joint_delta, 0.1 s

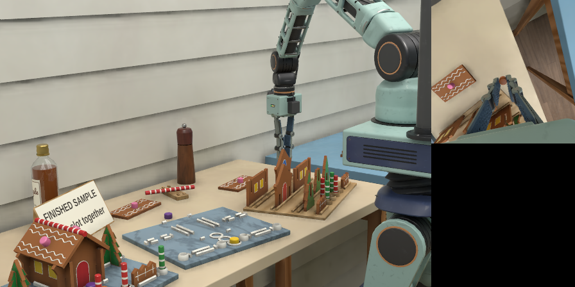R joints 21 52 -10 89 12 40 -24, 521 -256 71, 0 0 -100, -22 -98 0, 19. Torso joints 449. Base. Camera -577 1437 549, 61 -76 -22, -78 -62 -3

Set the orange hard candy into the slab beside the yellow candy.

R476431490541490531520497
